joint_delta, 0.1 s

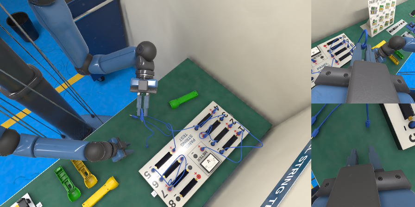R joints -31 -2 89 19 -60 -38, 421 64 71, 24 47 -85, 89 -45 0, 30. L joints 24 -4 128 64 -99 -57, 452 164 361, 46 -77 -44, -86 -51 1, 12. Torso joints 817. Base. Camera 655 -33 1011, -26 35 -90, 82 58 -1

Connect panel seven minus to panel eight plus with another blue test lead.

R477508480466537594500 L500500500500500500488 B500500500
